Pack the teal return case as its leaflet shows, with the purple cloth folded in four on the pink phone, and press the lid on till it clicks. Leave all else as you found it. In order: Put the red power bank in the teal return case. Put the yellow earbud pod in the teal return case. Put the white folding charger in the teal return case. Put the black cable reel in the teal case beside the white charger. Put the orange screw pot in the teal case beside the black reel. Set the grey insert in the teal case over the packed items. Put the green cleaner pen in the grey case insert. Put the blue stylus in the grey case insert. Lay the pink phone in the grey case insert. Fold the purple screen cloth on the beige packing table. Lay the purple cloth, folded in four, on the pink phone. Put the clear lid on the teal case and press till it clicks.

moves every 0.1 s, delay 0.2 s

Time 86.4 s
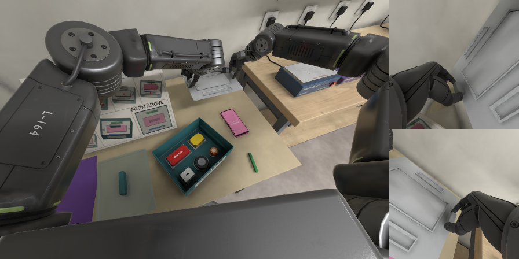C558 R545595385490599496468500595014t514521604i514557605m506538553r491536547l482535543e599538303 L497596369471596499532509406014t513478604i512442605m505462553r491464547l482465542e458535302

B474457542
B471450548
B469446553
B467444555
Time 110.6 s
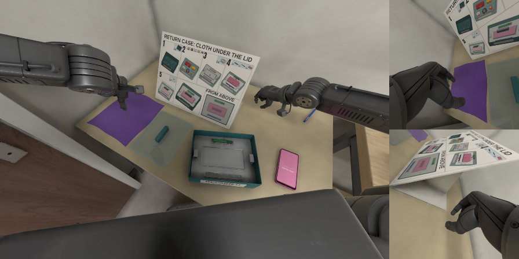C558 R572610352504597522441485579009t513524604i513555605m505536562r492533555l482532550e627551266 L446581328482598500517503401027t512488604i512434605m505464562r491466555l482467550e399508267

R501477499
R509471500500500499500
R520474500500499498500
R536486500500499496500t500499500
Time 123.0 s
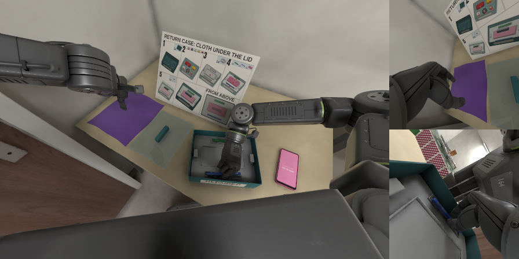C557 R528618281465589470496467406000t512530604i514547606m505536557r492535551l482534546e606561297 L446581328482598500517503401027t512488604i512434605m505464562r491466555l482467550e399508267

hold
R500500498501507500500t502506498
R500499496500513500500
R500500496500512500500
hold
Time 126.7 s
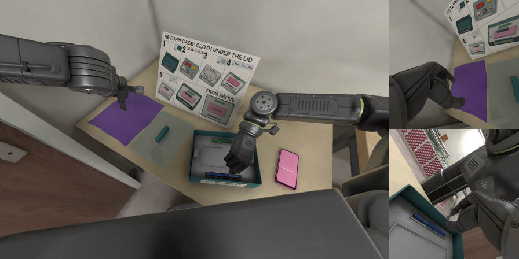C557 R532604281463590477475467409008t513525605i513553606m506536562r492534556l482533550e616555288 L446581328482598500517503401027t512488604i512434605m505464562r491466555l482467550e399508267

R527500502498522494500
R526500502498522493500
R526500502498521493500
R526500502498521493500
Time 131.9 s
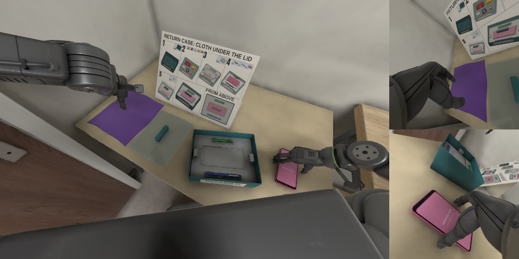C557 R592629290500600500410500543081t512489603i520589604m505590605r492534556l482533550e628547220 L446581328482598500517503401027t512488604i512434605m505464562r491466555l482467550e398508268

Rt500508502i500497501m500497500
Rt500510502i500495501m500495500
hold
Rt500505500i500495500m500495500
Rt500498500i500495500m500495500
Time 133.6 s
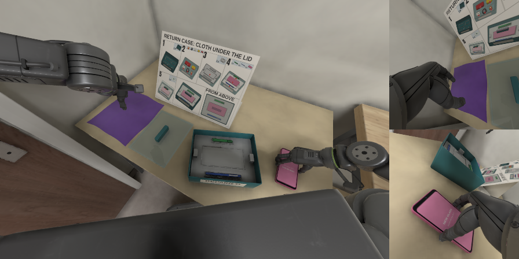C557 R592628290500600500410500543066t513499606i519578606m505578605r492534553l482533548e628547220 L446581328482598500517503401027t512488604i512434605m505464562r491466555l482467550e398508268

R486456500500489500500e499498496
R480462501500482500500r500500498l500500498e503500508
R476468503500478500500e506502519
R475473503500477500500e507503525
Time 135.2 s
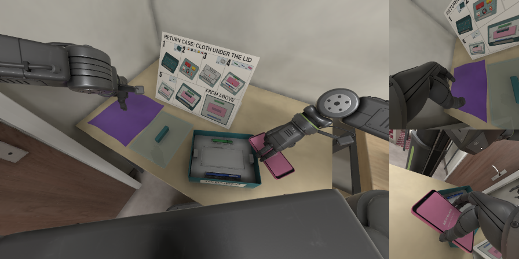C557 R563604293500600500409500458066t513499605i520578606m505577605r491535547l482535543e631550251 L446581328482598500517503401027t512488604i512434605m505464562r491466555l482467550e398508268

R474498501500478501500
R474499501500477500500
R474499501501477500500
R474499502501478500500e477500545
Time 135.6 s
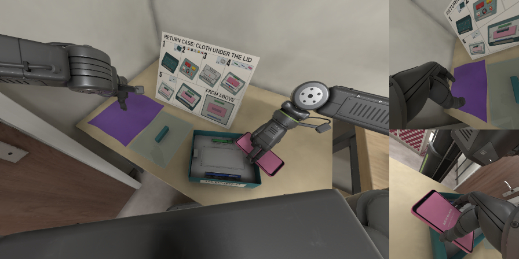C557 R554604294500600500424500435066t513499605i520578606m505577605r491535547l482535543e627552266 L446581328482598500517503401027t512488604i512434605m505464562r491466555l482467550e399508268

R474499502500478500500e475496544
R474498502500478500500e473491543
R474498502500478500500e470489542
R475498502501478501500e467486539 Le500500500
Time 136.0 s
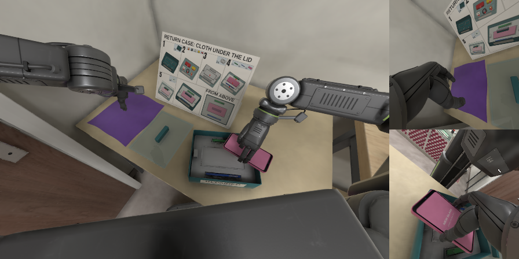C557 R545604295500600500445500416066t513499605i520578606m505577605r491535547l482535543e619552282 L446581328482598500517503401027t512488604i512434605m505464562r491466555l482467550e399508267

R475499502500478500500e465486537
R476500501500478500500e463485534
R478504501500480500500e463485530
R481509501501483501500e466487524
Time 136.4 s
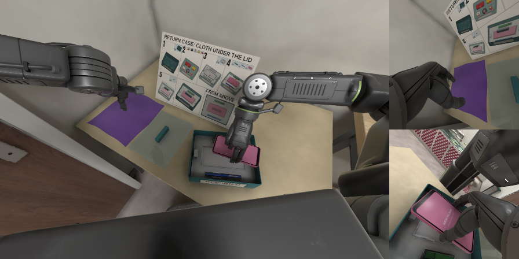C557 R536604296500600500470500404066t513499605i520578606m505577605r491535547l482535543e608548296 L446581328482598500517503401027t512488604i512434605m505464562r491466555l482467550e399508267

R488518500501489501500e474492517
R494524500e482496511
R499519499500499500500e490497506
R501510499e494496503
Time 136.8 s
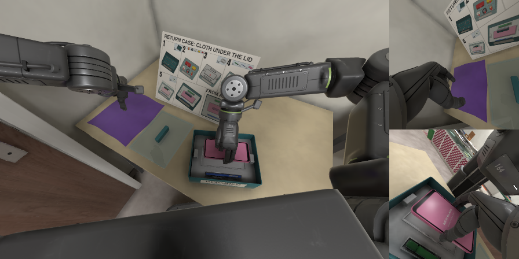C557 R529607297500600500492500400066t513499605i520578606m505577605r491535547l482535543e597543305 L446581328482598500517503401027t512488604i512434605m505464562r491466555l482467550e399507267

R501502499e497494501
R500500499t501521500r500501500e497493501
hold
hold
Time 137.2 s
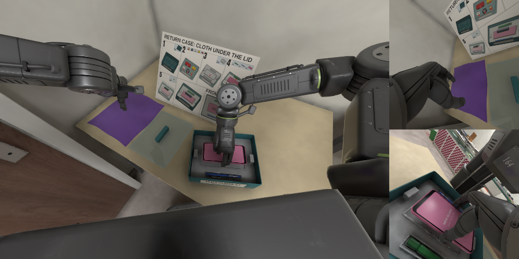C557 R529612297500600500493500400066t513499605i520578606m505577605r491535547l482535543e594542307 L446581328482598500517503401027t512488604i512434605m505464562r491466555l482467550e399508267

hold
R501507498500501499500
R501514497500502498500
R500516498
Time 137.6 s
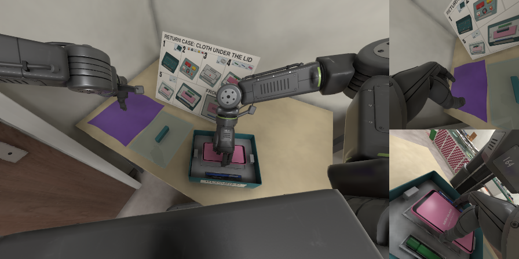C557 R529612297500600500493500400066t513499605i520578606m505577605r491536547l482535543e593540307 L446581328482598500517503401027t512488604i512434605m505464562r491466555l482467550e399507267

R500513498
R500509499
R500507499
R500504499
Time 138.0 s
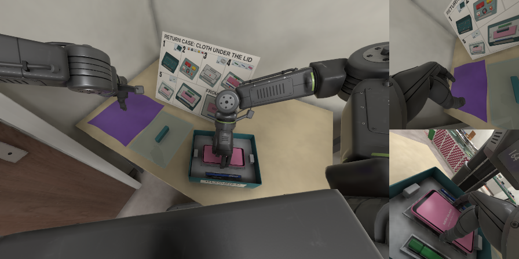C557 R529617296502600500491500400066t513499605i520578606m505577605r491536547l482535543e592543308 L446581328482598500517503401027t512488604i512434605m505464562r491466555l482467550e399507267

hold
hold
Rt500511501i499495500m500494500
Rt500501500i500501500m500500501
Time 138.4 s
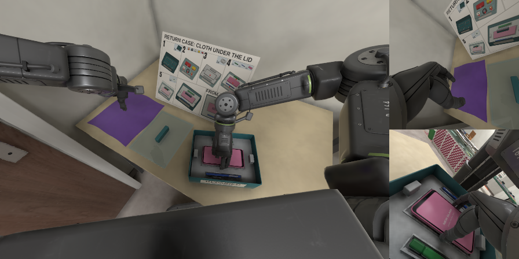C557 R529619296502600500491500400066t513499605i520577606m505577605r491536547l482535543e592544308 L446581328482598500517503401027t512488604i512434605m505464562r491466555l482467550e399508267

Rt500499500m500501500
Rt500499500i500502500m500502500
Rt500499500i500502500m500503500
Rt500498500i500503500m500503500
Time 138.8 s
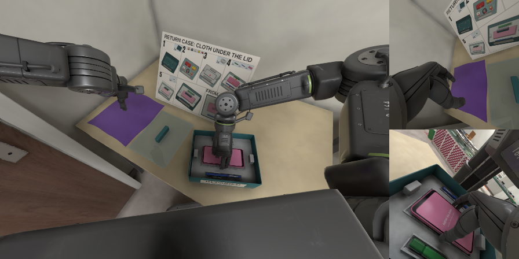C557 R529619296502600499491500400069t513497605i520579606m505578605r491536547l482535543e592544308 L446581328482598500517503401027t512488604i512434605m505464562r491466555l482467550e399508267

Rt500496499i500505500m500509500r500500501l500500501
R500500499i500505499m500507500r500498505l501498503
Rt500498500r500499504l500498504
Rm500501500
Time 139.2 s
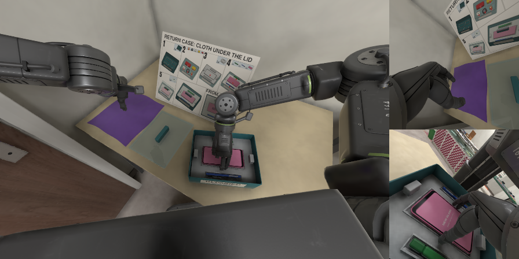C557 R529619296502600500491500400076t513494604i520583606m505583605r491536547l482535543e592544308 L446581328482598500517503401027t512488604i512434605m505464562r491466555l482467550e399508267

R500494499r500500502 L510501498500498499500
R500483499l501500501e502489498 L528503497501496497500
R501470499i500504499r500500502l501500501e502482496 L544506496501493496500
R502460500l500500501e502471494 L552507495501492495500
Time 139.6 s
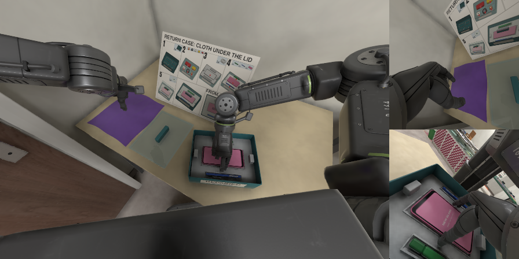C557 R529619296502600500491500400080t513492604i520583606m505587605r492535552l482533547e592544308 L447581328482598500518503402027t512488604i512434605m505464562r491466555l482467550e399507268

R502461502499504500500r500500502l500500502e504471492 L554507494501492494500
R501471505500512500500 L554507494502492494500e552489525
R501484508500518500500 L553507494502492493500e556488521
R503492510500522500500r500499501 L554507494502492494500e558489517
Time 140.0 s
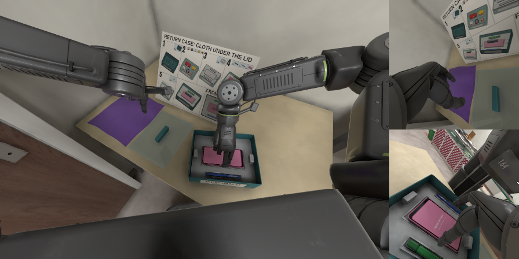C557 R529607297502600500490500400081t513492604i520586605m505587605r492534554l482533549e593535306 L464584326488599499527503404027t512488604i512434605m505464562r491466555l482467550e412505279

R504496512500523500500 L554506494501492494500e556493514
R503497512500523500500e517507489 L553507494501492494500e554498513
R502497512500522500500 L542506495501493495500e541502510
R501497511500522500500 L524503496
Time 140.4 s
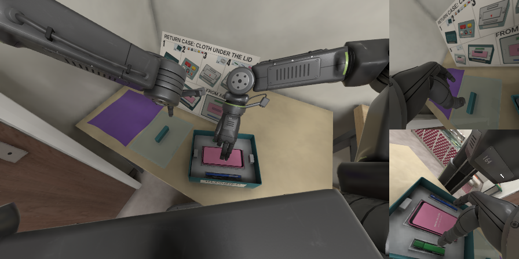C557 R530603300502600499466500406081t513492604i520586605m505587605r492534555l482533550e599533302 L483586325495600501537503407027t512488604i512434605m505464562r491466555l482467550e433501285

R501497511500523500500 L509501498
R501496511501523500500
R502496511501523500500
R502497511501522500500e512499488
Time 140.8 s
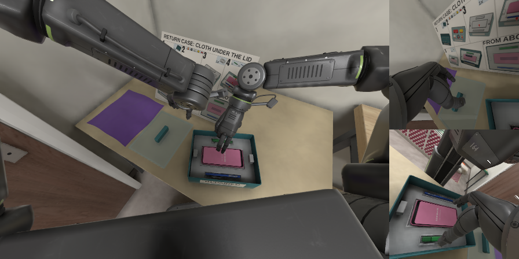C557 R530602305501600499441500419081t513492604i520586605m505587605r492533556l482533550e604535298 L494588324498600501542502409027t512488604i512434605m505464562r491466555l482467550e443501288

R502497511500522500500e512498488
R502497511500522500500
R502496511501523500500
R502497511501523500500
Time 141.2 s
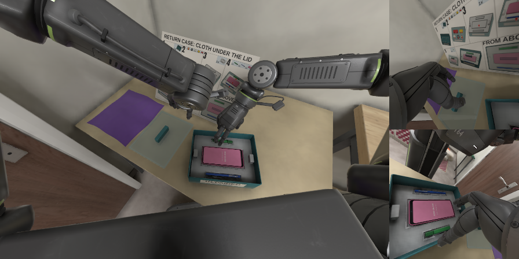C557 R531601309501600499421500438081t513492604i520586605m505587605r492533556l482533550e609535293 L494588324499600501542502409027t512488604i512434605m505464562r491466555l482467550e444502288

R502497511501523501500
R502497511501522501500e511507488
R502496511500522500500e509508490
R502496512500522500500
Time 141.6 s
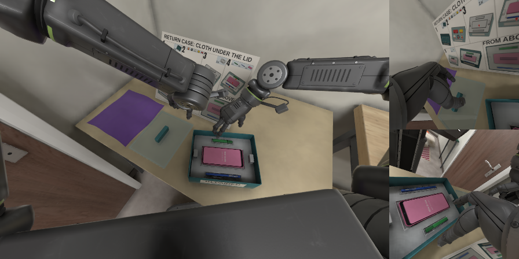C557 R532600314500600499407500463081t513492604i520586605m505587605r492533556l482533550e613536289 L494588324499600501542502409027t512488604i512434605m505464562r491466555l482467550e444502288

R501496512500523500500
R501497511501523500500
R501497511501523500500e506503492
R502496511501522500500e505503493
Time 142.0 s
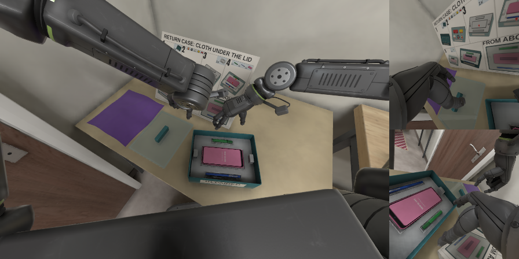C557 R533599318500600499401500490081t513492604i520586605m505587605r492533556l482533550e616538285 L494588324499600501542502409027t512488604i512434605m505464562r491466555l482467550e444502288

R502496511501522500500
R502496511501522500500
R501497509500519500500
hold
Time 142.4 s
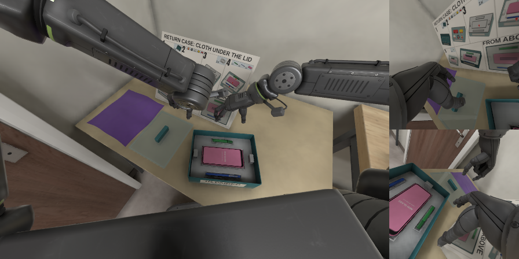C557 R534598323500600500402500518081t513492604i520586605m505587605r492533556l482533550e618538282 L494588324499600501542502409027t512488604i512434605m505464562r491466555l482467550e444501288

hold
hold
hold
hold
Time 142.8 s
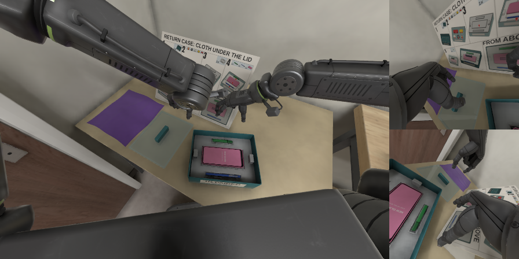C557 R534597325499600500406500534081t513492604i520586605m505587605r492533556l482533550e619538281 L494588324499600501542502409027t512488604i512434605m505464562r491466555l482467550e444502288

hold
L498499499
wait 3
B500500501
B501502507
B504505518
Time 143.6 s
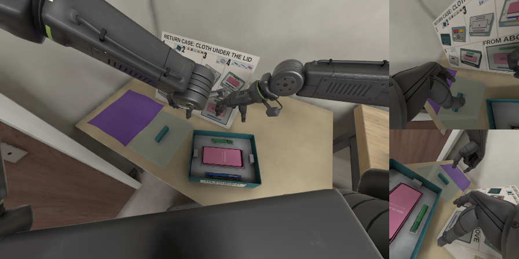C557 R534597325499600500406500534081t513492604i520586605m505587605r492533556l482533550e619538281 L494588324499600501542502409027t512488604i512434605m505464562r491466555l482467550e443501288

L497500499500500499500 B506509532
R496500500 B509512545
B511515555
B512518564
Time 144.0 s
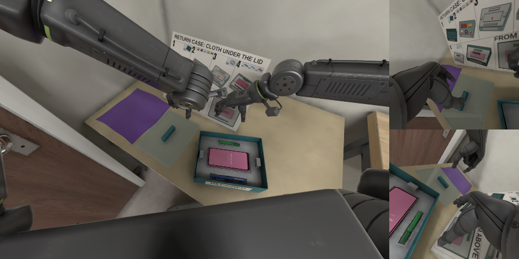C557 R534597326499600500406499534081t513492604i520586605m505587605r492533556l482533550e619538280 L493588324499600501542502409027t512488604i512434605m505464562r491466555l482467550e444502289

B513520571
B514520575
B514521576
B513521575
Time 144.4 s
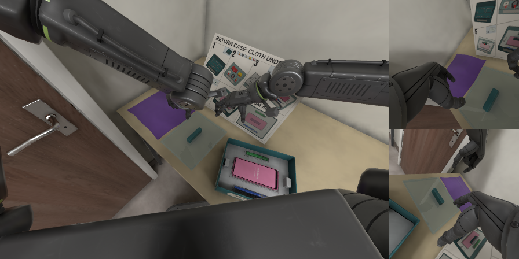C557 R534597325499600500406500534081t513492604i520586605m505587605r492533556l482533550e621537278 L494588324499600501542501409027t512488604i512434605m505464562r491466555l482467550e446502289

B513520571
B512518566
B511515558
B509512547
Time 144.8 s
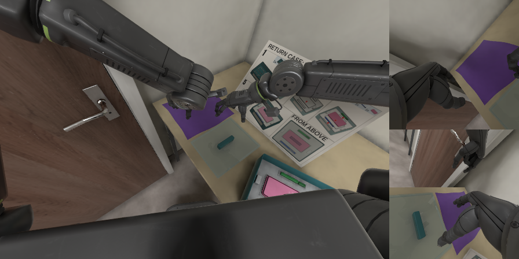C558 R534597325500600500406500534081t513492604i520586605m505587605r492533556l482533550e622538278 L494588324500600501542501409027t512488604i512434605m505464562r491466555l482467550e446501288

R501499498 B507509535
B504506522
B502503510
hold
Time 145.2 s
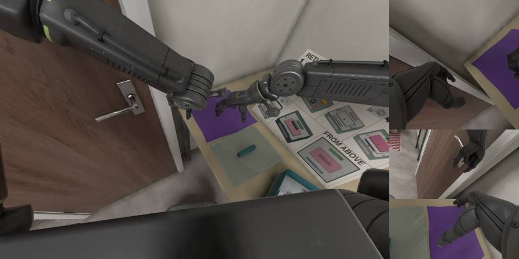C558 R535597325500600499406500534081t513492604i520586605m505587605r492533556l482533550e620538280 L494588324500600501542501409027t512488604i512434605m505464562r491466555l482467550e444501288

hold
hold
hold
hold
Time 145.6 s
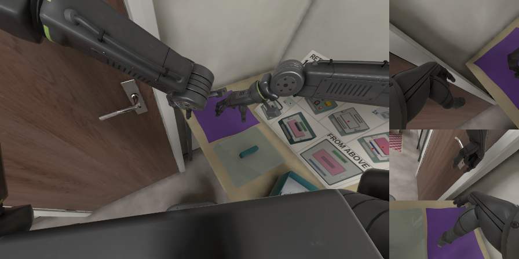C557 R534597325499600500406500534081t513492604i520586605m505587605r492533556l482533550e619538281 L494588324499600501542501409027t512488604i512434605m505464562r491466555l482467550e443501288

hold
hold
hold
Li501499501m500500501
Lt500505501i502493501m499499510
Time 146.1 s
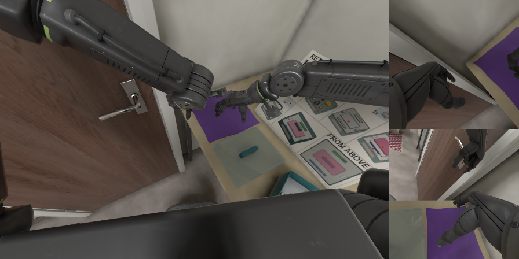C557 R534597325499600500406500534081t513492604i520586605m505587605r492533556l482533550e619538281 L494588324499600501542501409027t512488604i512434605m505464562r491466555l482467550e443502288

Lt500513501i504485500m499489528
Lt500519500i505482499m499463539
Lt500517498i505485498m501452530
Li504492499m501460513
Lm501479501
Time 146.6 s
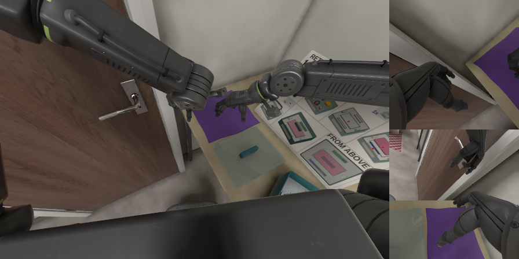C557 R534597325499600500406500534081t513492604i520586605m505587605r492533556l482533550e619538281 L494588324499600501542501409053t512501605i516419606m504452592r491466555l482467550e443502288

hold
Lm500497500
hold
hold
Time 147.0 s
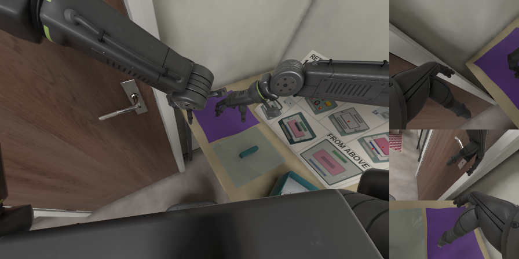C557 R534597325499600500406500534081t513492604i520586605m505587605r492533556l482533550e619538281 L494588324499600501542501409081t512511603i520412605m505411605r491466555l482467550e443502288

R507504513500507500500t500505500i500497500m500496500 L509514512t500491502i500504501m500504500
R515508527500514500500t500511500i500492500m500490500e501509501 L519528526t500486502i500509501m500510500
R522512538500519500500t500513500i500489500m500488500 L527539536t500485501i500510500m500512500e524547531
R524513541501521500500t500512500i500489500m500488500 L529541539501499500500t500489500m500512500e517560533
R523512541501521500500t500506500i500491500m500495500 L527542537t500492500i500502498m500512500e512570531
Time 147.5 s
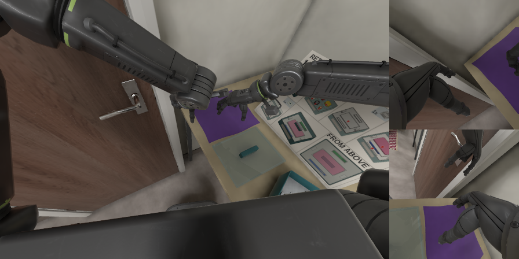C557 R537598330499600499409500540072t513498605i520582606m505582605r492533556l482533550e619539282 L497592328499600501542501409074t512503605i520419607m505415605r491466555l482467550e447505292

R522511540502521500500t500504500i500496500m500495500 L524541534t500496500i500506499m500505500e511572525
R522511539501521500500i500501500m500499500 L517540524t500497500i500503500m500505500e507567518
R522512539501521500500t500508500i500499500m500497500r500500499 L510536514i500504500e502556511
R523512540501521500500t500501500r500501500 L504526506t500498500i500501500e499540506
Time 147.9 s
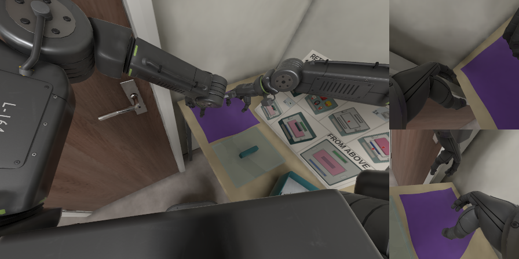C558 R545603344499600500422499562050t513509604i520570606m505572605r492533556l482533550e618541283 L507607341499600501543501410051t512491605i520426606m505429605r491466555l482467550e452527301

R522511540502521499500t500506500i500496500m500496500 L501514502t501488499i500506500m500506499r500500499l501500499e499525503
R522512539502521499500t500497500i500499500m500499500 Lt500501500i501500500m500501500r501500500l501500500
R520514535501520499500 L499501499t500503500i500501500m500498500
R514519525501514500500m500501500 Lm500497500r500500501
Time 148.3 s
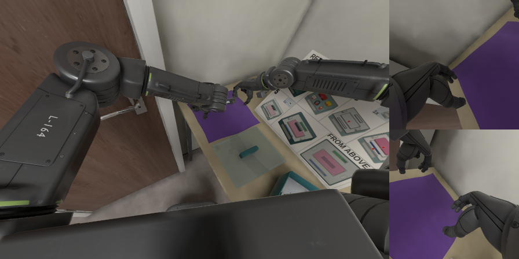C558 R553608358499600500440499580043t513513605i520569606m505568605r492534555l482533550e615541287 L510617345499600501543502410042t513487605i520431606m505433605r491466555l482467550e452543304

R508522515r500499500e493514510
R503518506e497514505
R501510501
R500503499
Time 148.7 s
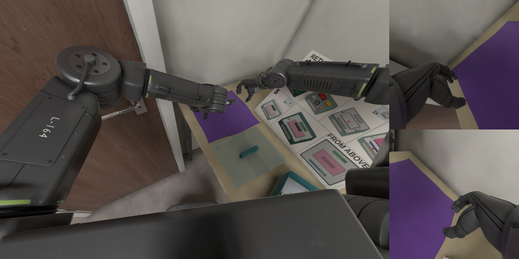C558 R559614369499600501456499590046t513510605i520569606m505568605r492534556l482533550e612543292 L510617345499600502543502410045t512489605i520432606m505431605r492466556l482467550e452544305

hold
hold
R501508499500502500500 L500509500e501510500
R502517498500503500500e497507504 L501518501500501500500e501521501
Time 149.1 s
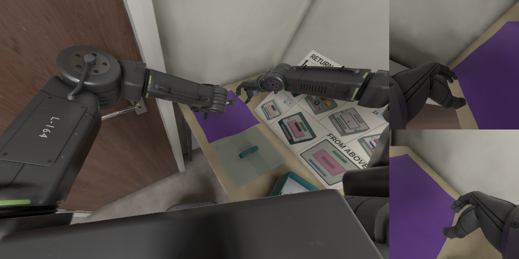C558 R559617369499600501456498590046t513510605i520569606m505568605r492533556l482533550e612546292 L510617345499600502543502410046t512490605i520432606m505431605r492466556l482467550e452544305

R503523498500503499500e497505504 L502523501500502500500e501528501
R503522498500503499500e496507505 L502522501500502500500e502527500
R502519498 L500519500e500521499
R500514498 L500514500500501500500e501516499
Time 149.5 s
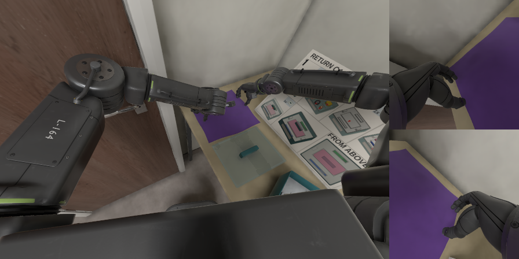C558 R560622369499600501458498591046t513510605i520569606m505568605r492533556l482533550e611547293 L510622346499600502542502409046t512490605i520432606m505431605r492466556l482467550e452549305

R499510498501500500500 L499510499e500512499
R499508498 L499509499e500511499
R499505499 L499506499
hold
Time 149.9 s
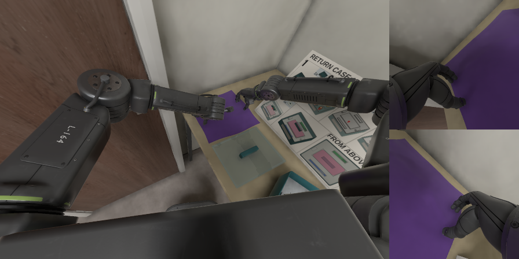C558 R561628369500600501460499592046t513510605i520569606m505568605r492533556l482533550e610550294 L511628346499600501541501409046t512490605i520432606m505431605r492466556l482467550e452556305

hold
R500502499
Lt500501500
Rt501503500i500497500m500497500 Lt500497500i500503500m500503500
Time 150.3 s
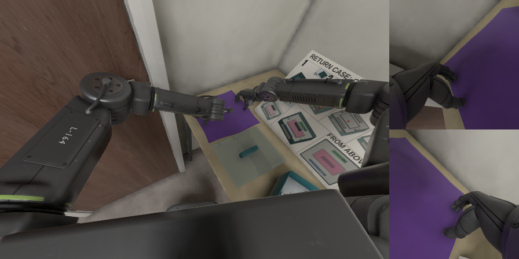C557 R561629369500600502460498592046t512510604i520569606m505568605r492533556l482533550e610551294 L511629347499600501541501409045t512489605i520432606m505431605r492466556l482467550e452557305

Rt501505500i500495500m500495500 Lt500495500i500505500m500505500
Rm500495500
Rt500505500i500495500m500495500 Li500506500m500505500
Ri500494500m500495500 Lt500495500i500506500m500505500
Rt500505500i500494500m500495500 Li500506500m500505500
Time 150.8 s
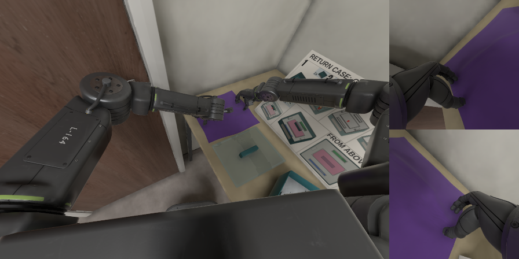C557 R561629369500600502460498592040t512512604i520565606m505564605r492533556l482533550e610551295 L511629347499600501541501409040t512488605i520436606m505435605r492466556l482467550e452557305

Ri500494500m500495500 Li500506500m500505500
Rt501505500i500494500m500495500 Lt501495500i500506500m500505500
Rt501505500i500494500m500495500 Lt501494500i500506500m500505500
Rt501505500i500493500m500495500 Li500507500m500505500
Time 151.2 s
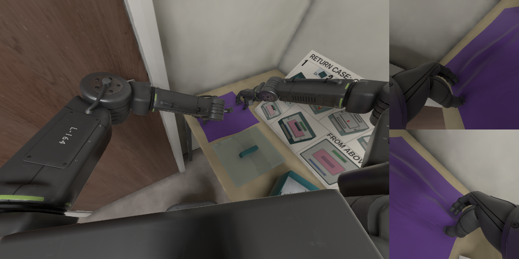C557 R561629369500600502460498592031t512514604i520558606m505558605r492533556l482533550e610551295 L511629347499600501541501409032t512486605i520443606m505441605r492466556l482467550e452557305

Rt500505500i500493500m500495500 Lt500494499i500507499m500505500
Rt500505500i500493499m500495500 Lt500494499i500507499m500505500
Rt500505500i500493499m500495500 Lt500494500i500506500m500505500
Rt500506500i500494500m500495500 Li500505500m500504500
